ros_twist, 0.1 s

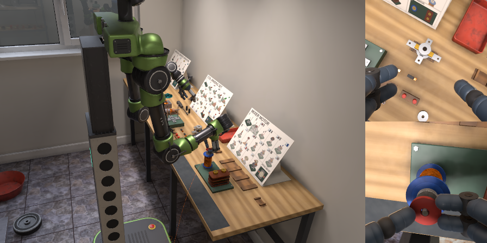R 454 -16 133, -6 9 -99, 20 -98 -10, 20, tips 0 -19 129, 12 18 131, -12 18 131. L 475 366 285, 41 12 -91, 41 -91 6, 64, tips 0 41 145, 12 -40 147, -12 -40 146. Base. Camera -198 -1322 1074, 31 83 -47, 94 -34 3

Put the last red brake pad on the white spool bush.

right_twist: {linear: {x: 0.001, y: 0.000, z: -0.041}, angular: {x: 0.00, y: 0.00, z: 0.00}}
right_gripper: {position: 0.017}
right_thumb: {thumb_x: 0.000, thumb_y: -0.020, thumb_z: 0.020}
right_index: {index_x: 0.000, index_y: 0.014, index_z: 0.015}
right_middle: {middle_x: 0.000, middle_y: 0.000, middle_z: 0.000}
left_twist: {linear: {x: 0.000, y: 0.000, z: 0.000}, angular: {x: 0.00, y: 0.00, z: 0.00}}
left_gripper: {position: 0.064}
left_thumb: {thumb_x: 0.000, thumb_y: 0.000, thumb_z: 0.000}
left_index: {index_x: 0.000, index_y: 0.000, index_z: 0.000}
left_middle: {middle_x: 0.000, middle_y: 0.000, middle_z: 0.000}
cmd_vel: {linear: {x: 0.000, y: 0.000}, angular: {z: 0.00}}
